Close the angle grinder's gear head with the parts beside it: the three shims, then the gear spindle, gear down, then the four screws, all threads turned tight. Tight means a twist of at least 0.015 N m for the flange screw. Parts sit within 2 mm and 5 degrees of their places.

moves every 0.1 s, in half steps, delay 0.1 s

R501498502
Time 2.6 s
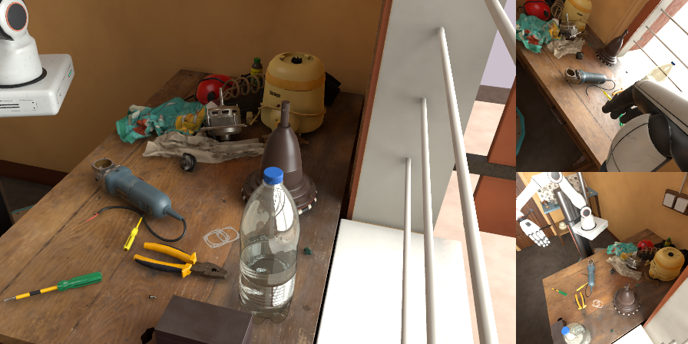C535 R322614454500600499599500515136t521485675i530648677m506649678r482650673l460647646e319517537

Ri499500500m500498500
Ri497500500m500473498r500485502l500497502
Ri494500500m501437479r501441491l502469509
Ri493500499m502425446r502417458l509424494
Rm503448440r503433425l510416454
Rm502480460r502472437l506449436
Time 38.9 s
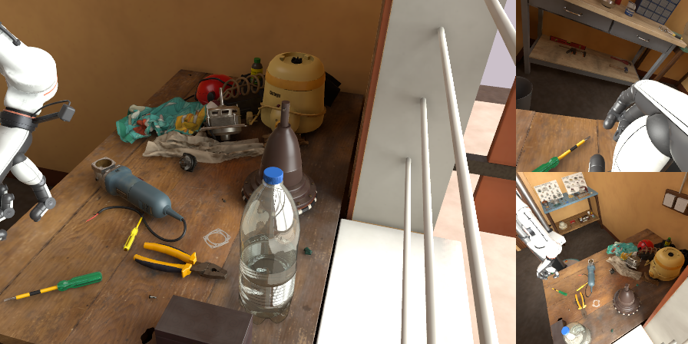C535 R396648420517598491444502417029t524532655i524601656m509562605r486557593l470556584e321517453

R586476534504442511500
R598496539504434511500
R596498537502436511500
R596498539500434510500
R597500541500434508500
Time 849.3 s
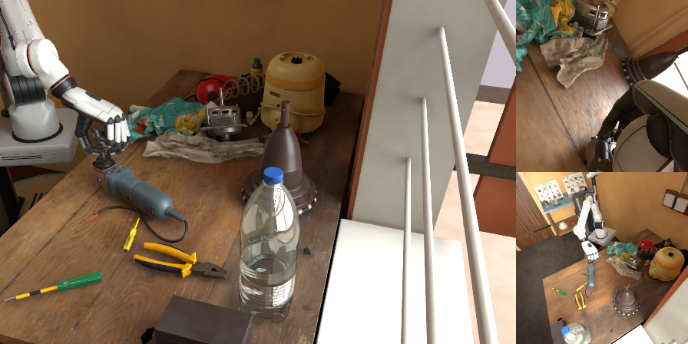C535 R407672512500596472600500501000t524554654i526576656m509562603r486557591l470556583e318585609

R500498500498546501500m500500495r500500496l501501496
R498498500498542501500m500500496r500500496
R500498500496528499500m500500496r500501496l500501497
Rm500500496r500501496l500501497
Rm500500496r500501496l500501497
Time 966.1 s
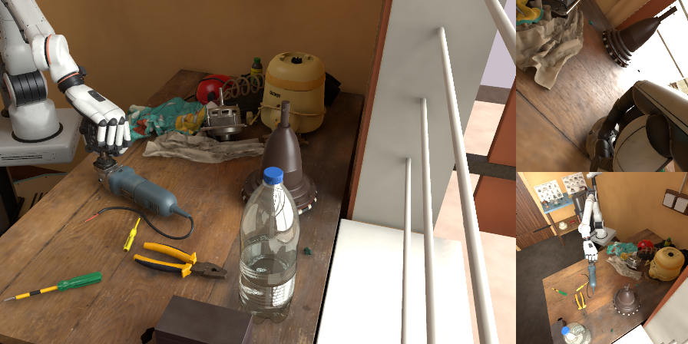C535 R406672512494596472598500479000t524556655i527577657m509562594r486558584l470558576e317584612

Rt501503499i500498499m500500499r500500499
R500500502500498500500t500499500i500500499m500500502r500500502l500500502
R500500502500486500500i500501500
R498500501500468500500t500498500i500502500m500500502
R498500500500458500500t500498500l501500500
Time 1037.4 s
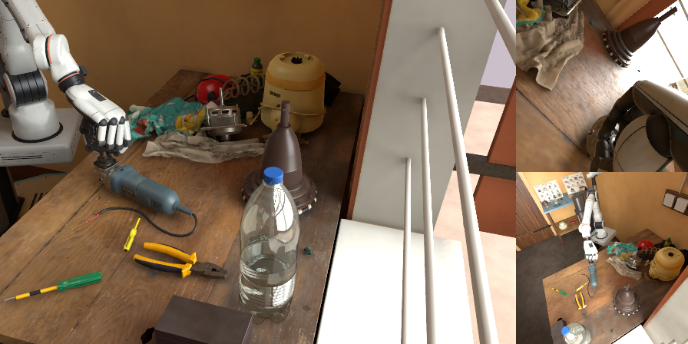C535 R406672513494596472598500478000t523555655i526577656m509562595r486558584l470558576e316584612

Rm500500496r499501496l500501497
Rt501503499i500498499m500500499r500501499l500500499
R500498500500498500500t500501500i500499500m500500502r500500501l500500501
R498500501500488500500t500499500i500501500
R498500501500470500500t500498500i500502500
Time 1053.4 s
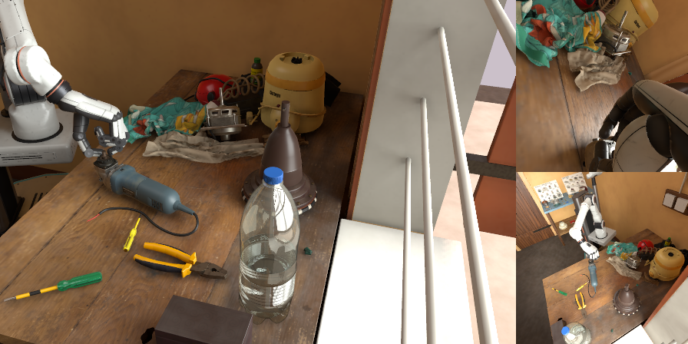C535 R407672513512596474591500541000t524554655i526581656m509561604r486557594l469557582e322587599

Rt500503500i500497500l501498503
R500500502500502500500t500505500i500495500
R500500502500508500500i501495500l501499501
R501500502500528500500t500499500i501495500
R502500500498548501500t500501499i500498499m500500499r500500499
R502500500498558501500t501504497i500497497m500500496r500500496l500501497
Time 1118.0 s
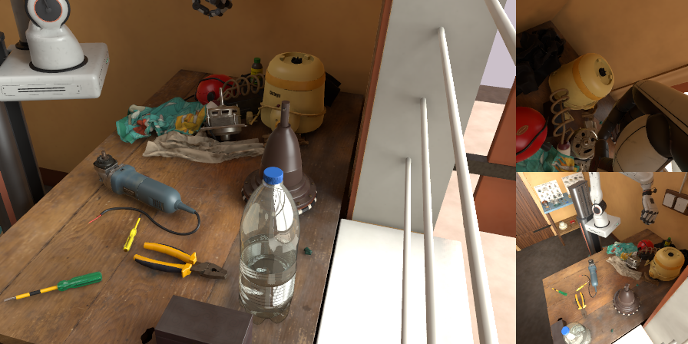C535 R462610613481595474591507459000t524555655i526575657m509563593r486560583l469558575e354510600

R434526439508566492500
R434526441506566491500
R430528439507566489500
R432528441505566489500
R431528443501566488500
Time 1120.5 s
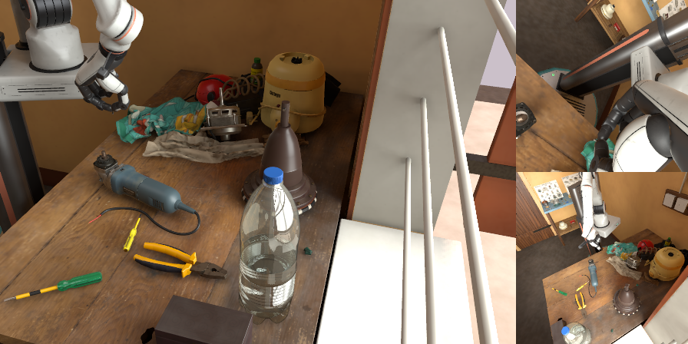C535 R409651532529592525411516543000t524555655i526575657m509563592r486560582l469559574e374518569

R479530442506564485500
R478528444504562484500
R480526444501564486500
R482528446499562485500
R483528451499560485500
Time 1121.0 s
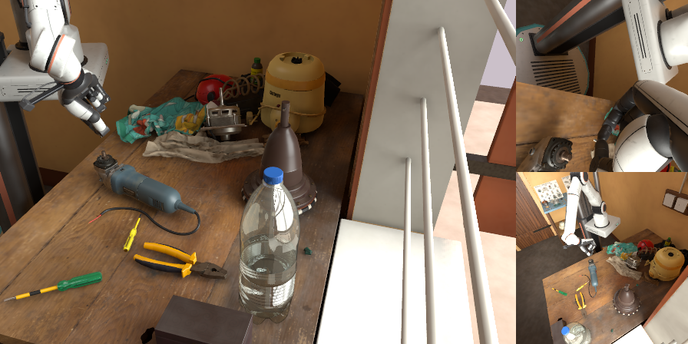C535 R405659514551586504455522587000t524555655i526575657m509563592r486560582l469559574e366523555

R485526459497552487500
R490528471496540489500
R496528483496524493500
R497516493497510497500
R500504502
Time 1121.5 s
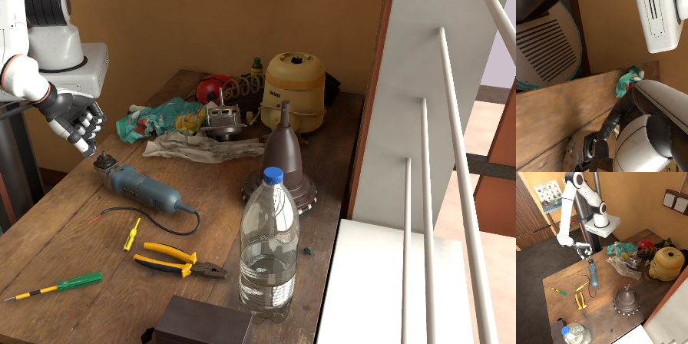C535 R402666505556582486487525596000t524555655i526575657m509563592r486560582l469559574e361526550

R501498504498500500500
Rt501503498i500498499m500500501r500500501l500499501
R500500502m500499503r500500502l500499502
R499506498r500499502l501499502
R499514496m500500503r500499502l501500502
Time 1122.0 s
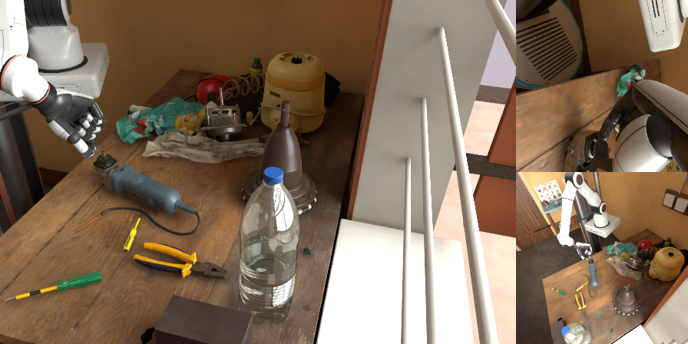C535 R402666505556581486487526596000t525555654i526575657m509562594r486559584l469557576e361526550

hold
R500502502
hold
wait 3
R501498502
R501498504
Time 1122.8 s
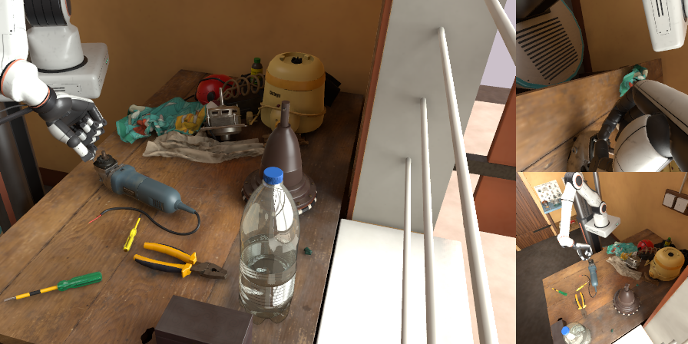C535 R402668504556581486487526596000t525555654i526575657m509562596r486559585l469558577e361526549

R501500504
hold
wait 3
R500500500
R500502500
R500504502
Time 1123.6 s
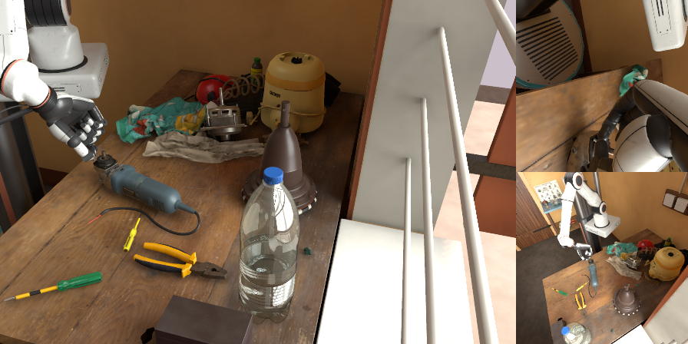C535 R402668504556581486487526596000t525555654i526575657m509562596r486559585l469558577e362527549

hold
R500502502
R500502502
R501502502
R501502502
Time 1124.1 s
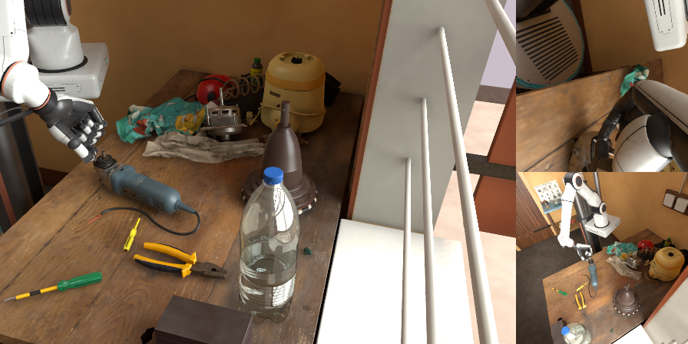C535 R402669505556581486487526596000t525555654i526575657m509562596r486559585l469558577e362527548

R500498502
hold
hold
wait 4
R501496502
hold
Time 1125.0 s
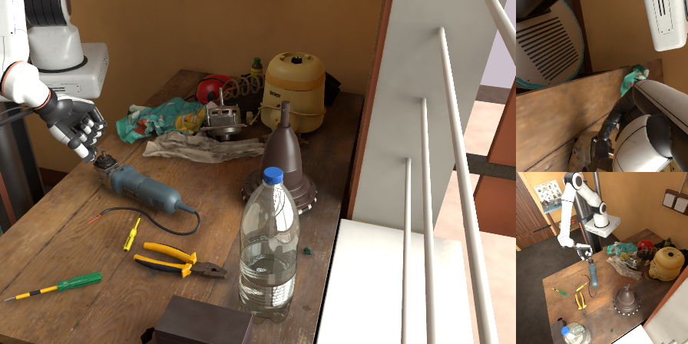C535 R402669505556581486487526596000t525555654i526575657m509562596r486559585l469558577e362527548

R501498502
R501498502
R501498502
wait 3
R500500502
R500502502
hold
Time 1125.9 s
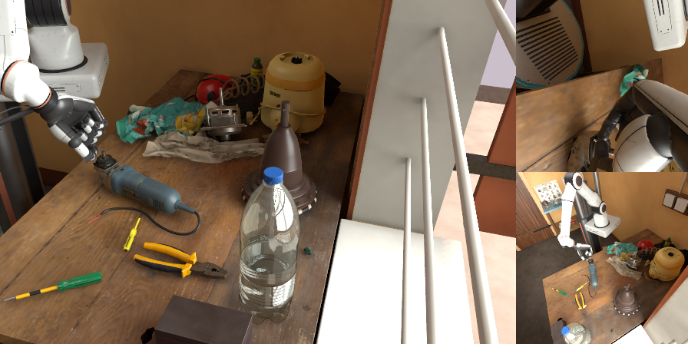C535 R403669505556581486487526596000t525555654i526575657m509562596r486559585l469558577e362527548

R502502500
R501504502
R500504502
hold
R500502502
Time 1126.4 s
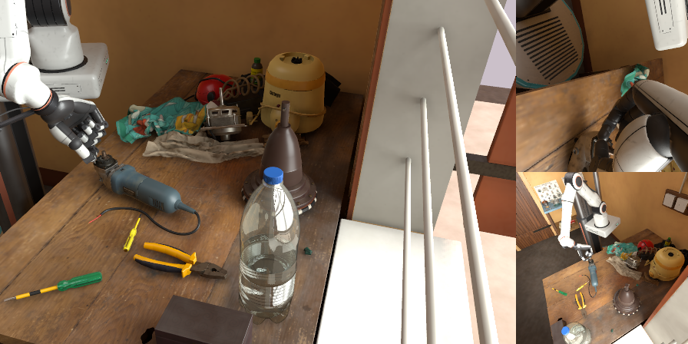C535 R403670505556581486487526596000t525555654i526575657m509562596r486559585l469558577e362527548

hold
R500502502
R500502500
hold
R501500502
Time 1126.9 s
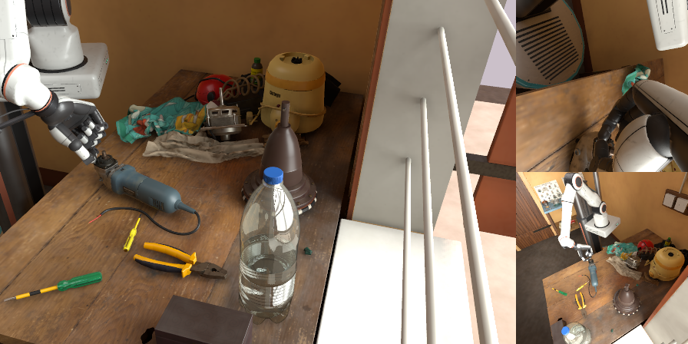C535 R403671505556581486487526596000t525555654i526575657m509562596r486559585l469558577e362528547

hold
hold
hold
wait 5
R500498500503500503500
R500498500508498508500
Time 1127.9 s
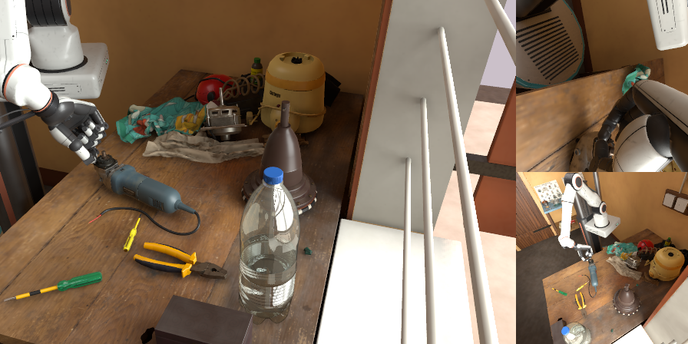C535 R403671505556582486487525596000t525555654i526575657m509562596r486559585l469558577e362528547

R502500499513496513500
R502502499515496514500
R502502499515496514500
R502500499515496514500
R502500499515496514500t500504498
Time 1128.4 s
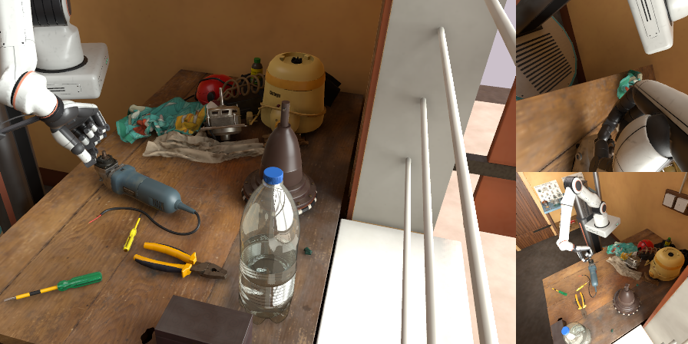C535 R403671505546589499481511598000t525555654i526575657m509562596r486559585l469558577e367534541

R502500499513498513500m500500499r500501499l500500499
R502502500510498511500t501505498i501497499m500500498r500501498l500500498
R501502502t501504498r500501497
Rt501505498m500500498
Rl501501499
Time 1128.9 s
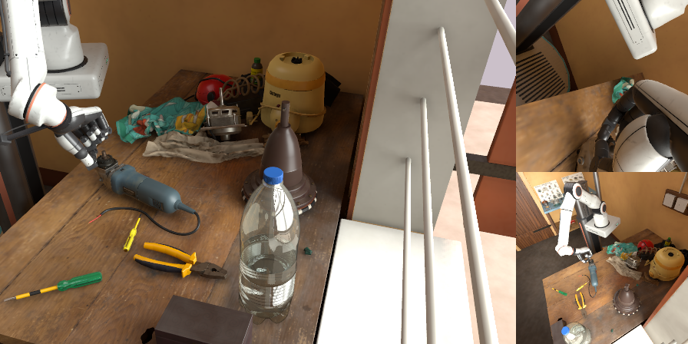C535 R403671505538592508479500598000t525555654i527575657m509563594r486560583l469558575e369537538

Rm500501498
Rr500501499
hold
Rt500502499i500498499
Rt500499500i500499500m500499501r500499500
Ri500501500
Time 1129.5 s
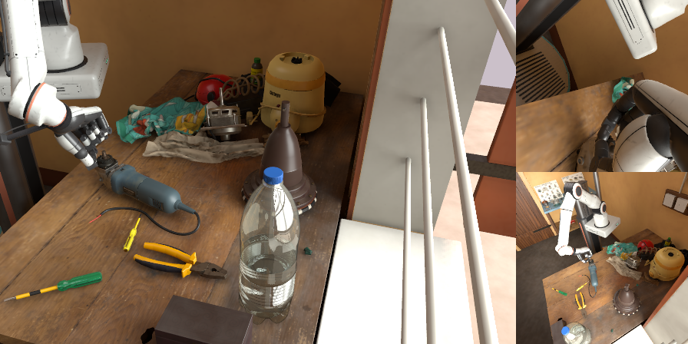C535 R403672505538592508479500598000t525555655i527575657m509563592r486560582l470559575e369537538

Rt500498500i500502500
Rt500498500i500504500
Rt500497500i499504501
Rt500499500i499504501
Ri500502500
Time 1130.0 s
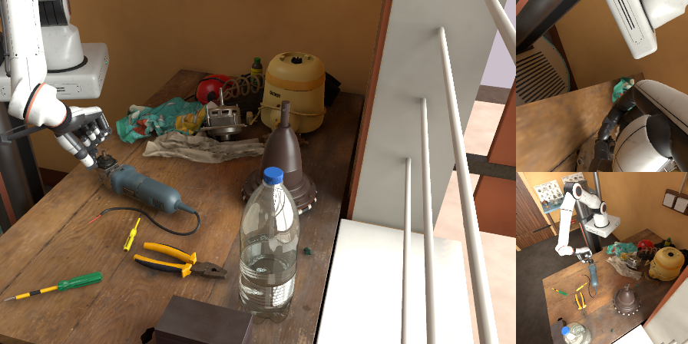C535 R403672505538592508479500598000t524552655i526579657m509563592r486560582l470559575e369537538

Rt500501500
R500498502i500501500m500500505r500499503l500498503
R500496502m500499508l501497504
R500492502m499500509r500496505l501497505
Rm500500503r500497505l501498504
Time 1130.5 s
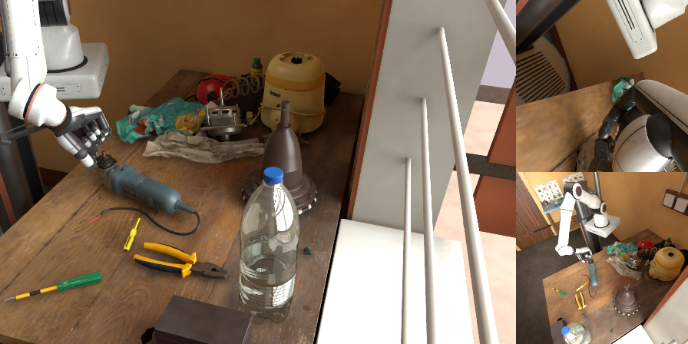C535 R403671505538592508479500598000t525552655i526581657m509562599r486558585l470556578e369537538

Rm500500503r500498504
Rm500500503r500500503l500500503
Rr500500502
Rm500500502r500501502
R499494504503500505500r499501502l500501502
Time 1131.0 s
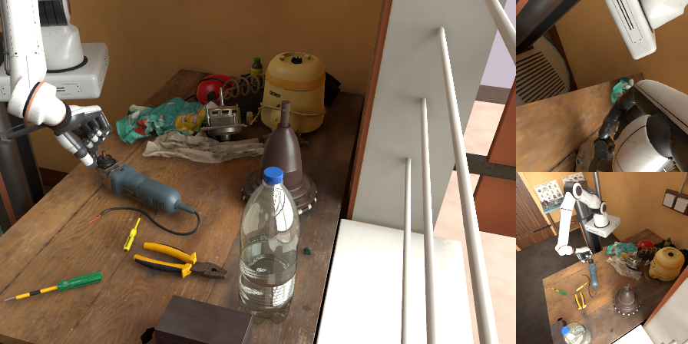C535 R402671505538592508479500598000t525552655i526581657m509562604r486556591l470555583e369537538

R496488507506498512500
R494488507507498514500r500501502
R494494507509498516500
R494498507506498512500
hold
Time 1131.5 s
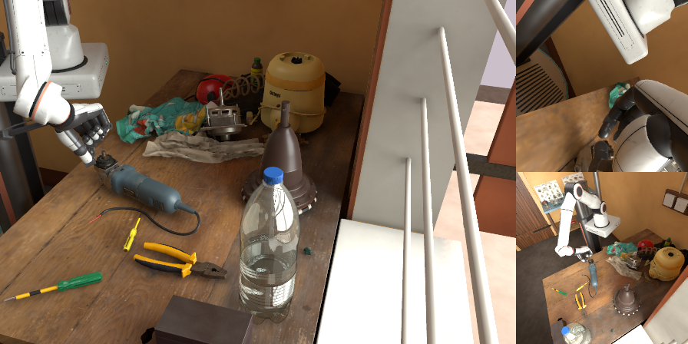C535 R401669507528595514478492597000t525552655i526581657m509562605r486557594l470556585e372539537

hold
hold
hold
R501502502502500500500
hold
R500502502
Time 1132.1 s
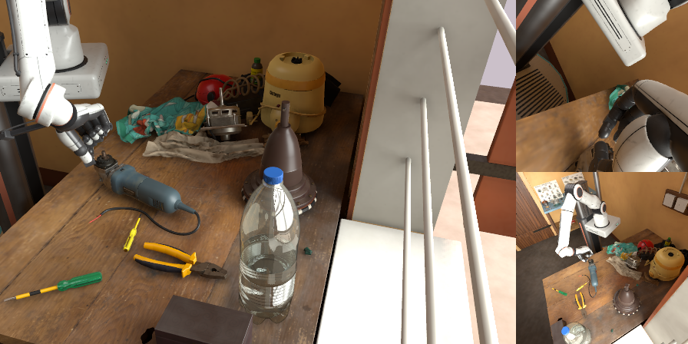C535 R400669507527595515478491597000t525552655i526581657m509562605r486557594l470556585e372539537

R500502502
R500502502
R500502502
R500502502
R500502502
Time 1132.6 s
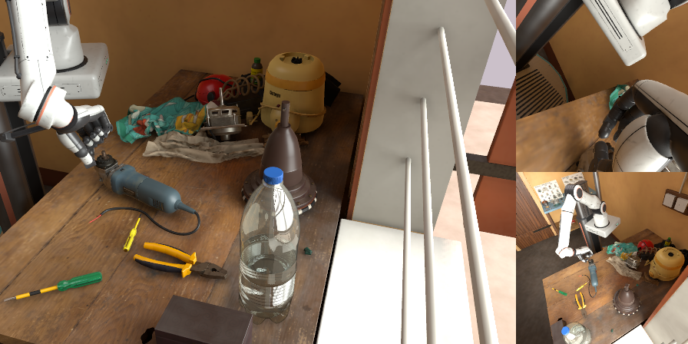C535 R400670507527595515478491597000t525552655i526581657m509562605r486557594l470556585e372540536

R500502502
R500504502
R500498502
hold
hold
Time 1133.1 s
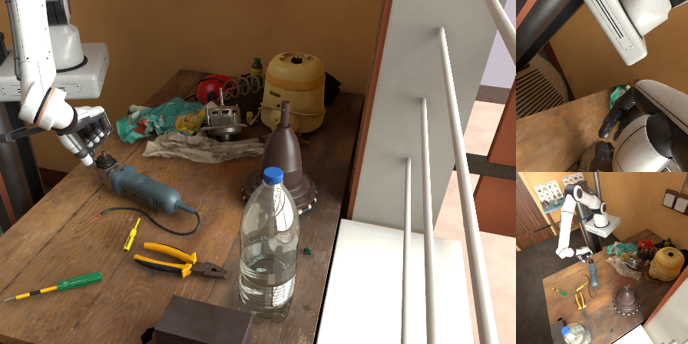C535 R400670507527595515478491597000t524553654i526581657m509562605r486557594l470556585e372540536

hold
hold
hold
hold
R500500502
R500502502
hold
R500498502
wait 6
R501500502
R501502502
R500498502
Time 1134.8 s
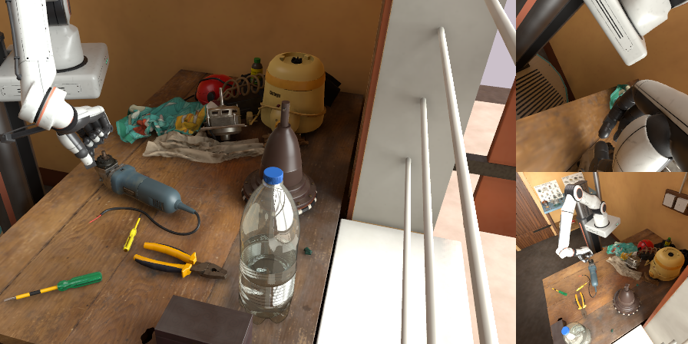C535 R400671507527595515478491597000t524553654i526581657m509562605r486557594l470556585e372540536

hold
Rt500499500
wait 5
R500500502
hold
hold
hold
R503498497494500499500
R506496491488500499500
